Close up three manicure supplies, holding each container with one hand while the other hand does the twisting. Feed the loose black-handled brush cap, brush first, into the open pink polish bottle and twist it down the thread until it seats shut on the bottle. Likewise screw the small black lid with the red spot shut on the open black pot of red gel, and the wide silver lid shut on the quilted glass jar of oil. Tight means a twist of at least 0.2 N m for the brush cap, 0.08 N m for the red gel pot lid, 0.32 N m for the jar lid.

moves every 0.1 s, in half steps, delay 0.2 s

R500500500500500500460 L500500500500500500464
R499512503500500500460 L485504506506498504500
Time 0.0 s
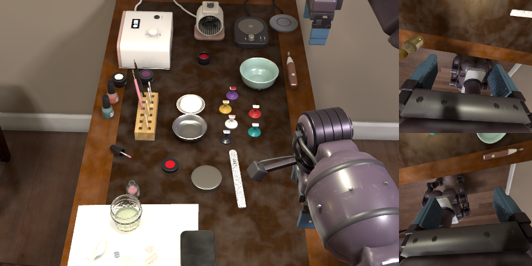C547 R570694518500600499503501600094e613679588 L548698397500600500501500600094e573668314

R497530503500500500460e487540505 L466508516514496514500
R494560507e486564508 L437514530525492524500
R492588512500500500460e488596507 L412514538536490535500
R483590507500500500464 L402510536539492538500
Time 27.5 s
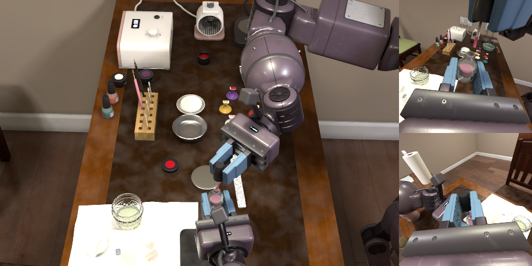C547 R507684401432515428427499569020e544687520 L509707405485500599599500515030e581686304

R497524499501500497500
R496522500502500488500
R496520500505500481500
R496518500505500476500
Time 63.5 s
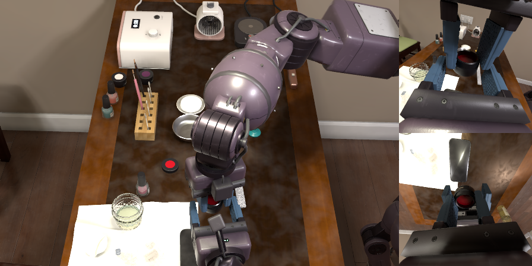C547 R506705401500600500596500529034e547669476 L508711404485500599599500515066e580688304

R498500501498500501500 L498502501
R500500500496500500500 L498504501
R501500502494500500500 L499504503
R501500502494500500500 L499504503501500502460
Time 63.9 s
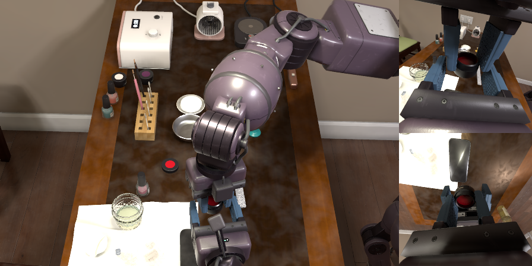C547 R506705402500600500596500529034e547670477 L508711404485500599599500515066e580688304

R500500500 L498502501501500502460
L498502501500500500460
L500500500500500500460
L500500500500500500460
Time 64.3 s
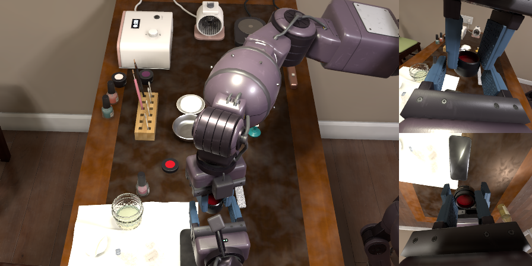C547 R506705402500600496596501529034e546670479 L507712405485500599599500515058e579688304

L500498500500500500490
R500500500500500500513 L500500500500500500490
L500500500500500500490
hold
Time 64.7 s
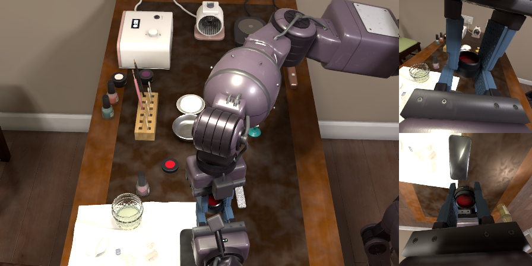C547 R506705402500600496596501529034e546670479 L507712405485500599599500515038e579688305

hold
hold
hold
R500498500
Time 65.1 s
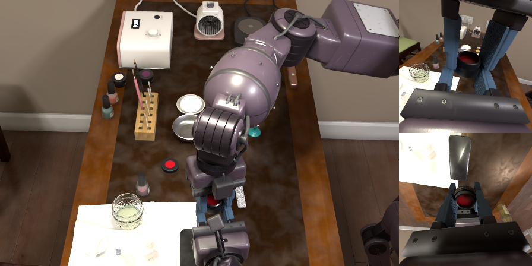C547 R506705402500600496596501529045e546670479 L507712405485500599599500515038e579688305

R499488503500498500500
R497476508500496500511e505480502
R490468528500488500500
R483466553500478500500
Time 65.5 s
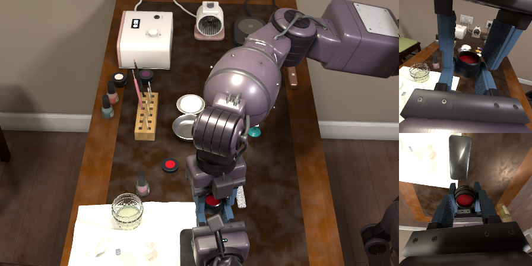C547 R506705402500600496596501529047e546670479 L507712405485500599599500515038e579688305

R472480583502464499500
R463496604502454499500
R461520611502448499500
R464542608502446499500
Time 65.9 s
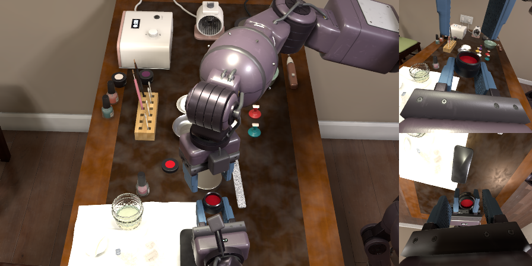C547 R503698412500600496590501544058e546666487 L507712405485500599599500515038e579688305

R466568596504446500500
R469586587503446501500 L500500500
R471596581502446499500
R471598581502446499500
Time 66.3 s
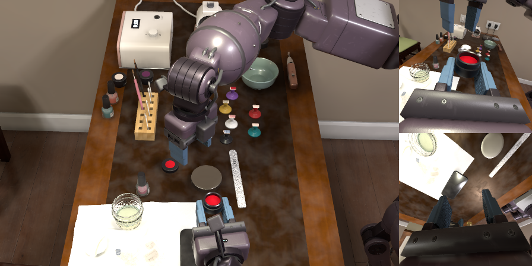C547 R495706435501600498566501575058e544672505 L507712405485500599599500515038e579688305

R473600581503446501500e504546557
R473598581501448502500
R474592573500452500500
R478586563502458499500
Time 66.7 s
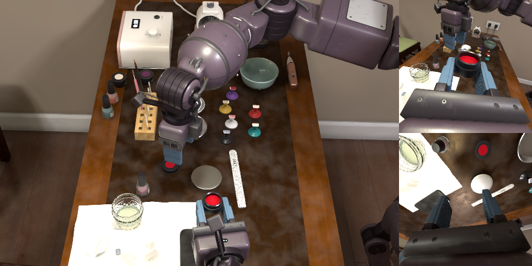C547 R489727452501600500532500595058e544684519 L507712405485500599599500515038e579688305

R485566543501470502500
R492540523501484502500
R498516510500494500500
R499506503500498500500
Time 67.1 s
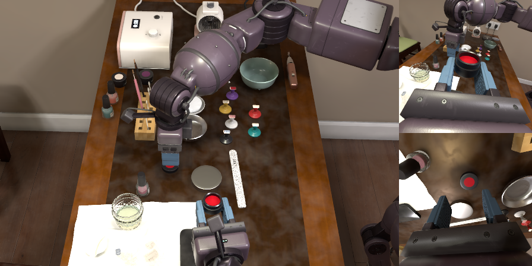C547 R485745466500600500502500600058e545692527 L507713405485500599599500515038e579688305

hold
hold
R500508500
R500518500
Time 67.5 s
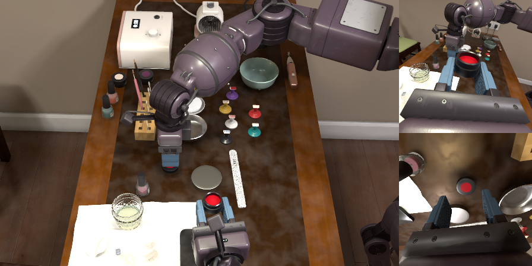C547 R484748467500600500499500600058e545694527 L507712405485500599599500515038e579688305

R501534502
R501542502
R501540502
R500532500
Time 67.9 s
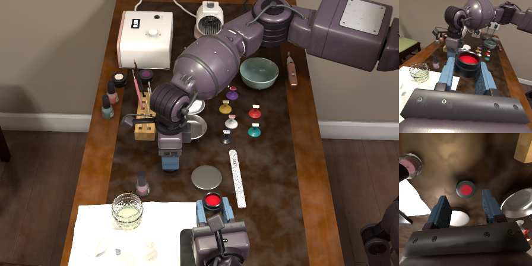C547 R484750467500600500499500600058e545696527 L507712405485500599599500515038e579688305

R502524499
R502514499499500498460
R500506500500500500460
R500500500500502500460
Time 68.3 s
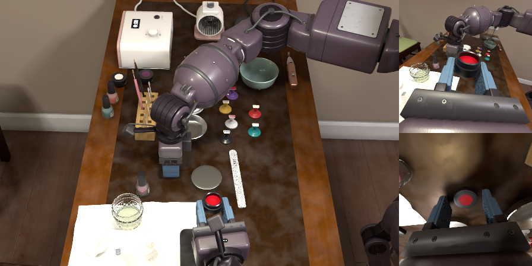C547 R485759467500600500499500600058e545699527 L507712405485500599599500515038e579688305

R500500500
R500500500500500500460
R500500500500498500460
R500498500500500500490
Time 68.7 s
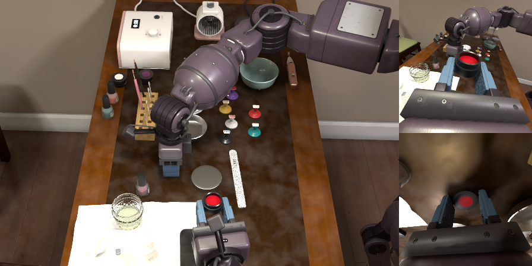C547 R485759467500600500500500600042e545700527 L507712405485500599599500515038e579688305

R500492500500500500490
R499480498500500500490
R503456492500496500500
R507432480501492502500e498460494
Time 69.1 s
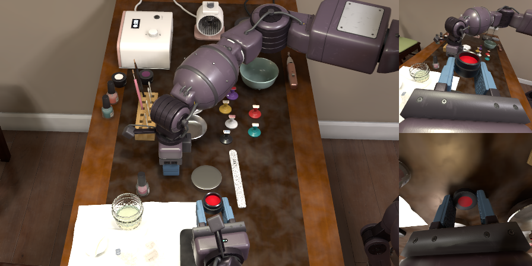C547 R485759467500600500500500600041e545699527 L507712405485500599599500515038e579688305

R514410462501486502500e495448483
R520398444503480503500
R523392430503474503500
R525392425502470504500
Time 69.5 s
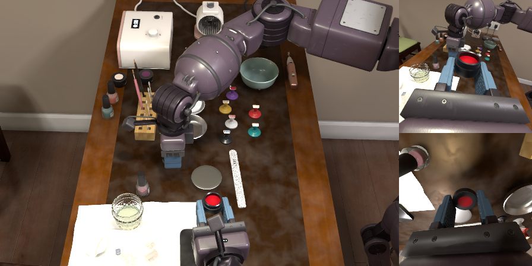C547 R486748464499600500496500600041e545692525 L507712405485500599599500515038e579688304

R526392422502470504500
R527392424502470506500
R528390421502470506500
R527394419502470504500
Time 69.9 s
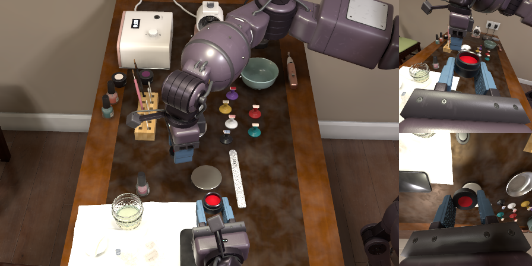C547 R491722448496600501474498596041e544681516 L507712405485500599599500515038e579688305

R529410412502470504500
R534432404500470504500e508456421
R539460391500470506500
R540484386500472506500
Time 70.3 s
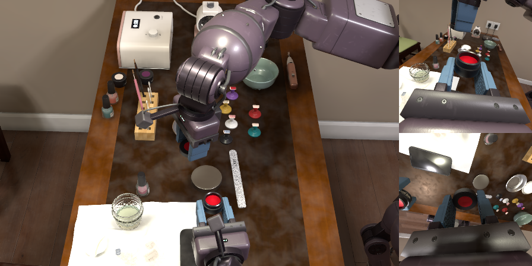C547 R497700430492600501453496588041e544670502 L507712405485500599599500515038e579688305

R536506399500476504500
R526518427499482503500
R514522460498490501500
R506520482
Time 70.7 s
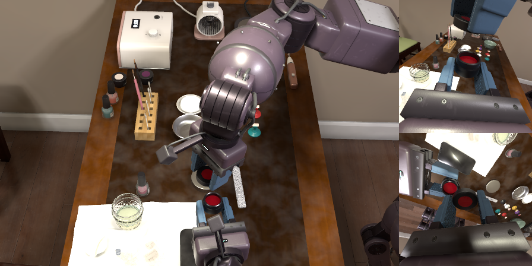C547 R505696407489599500436493577041e546667484 L507712405485500599599500515038e579688305

hold
hold
R500500500
hold
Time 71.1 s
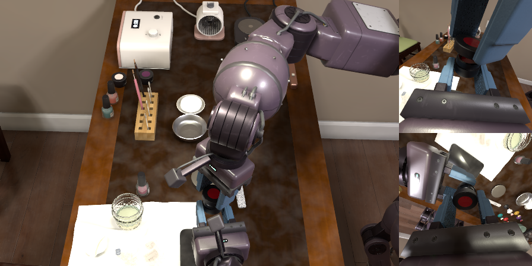C547 R507699402488599498433493574041e546669480 L507712405485500599599500515038e579688304

hold
R503502501
R503504503
R503508503
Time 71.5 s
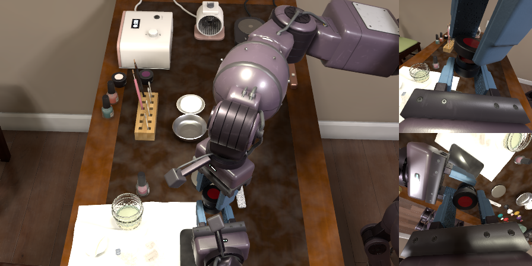C547 R507700402488599498433493574041e546669480 L507712405485500599599500515038e579688304

R504512505
R504512505
R502508504
hold
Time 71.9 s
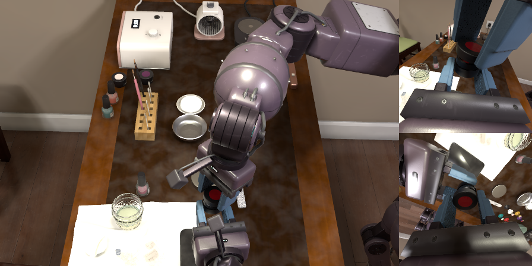C547 R508701402488599498433493574041e546669481 L507712405485500599599500515038e579688304

R501500502501500502500
R501500502
hold
hold
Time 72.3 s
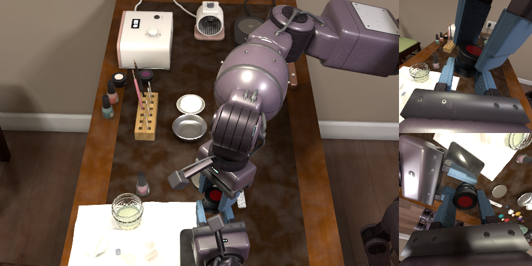C547 R508702403488599498433493574041e546670482 L507712405485500599599500515038e579688304

R500502500499498498500
R500502500
R498502501
R499502498
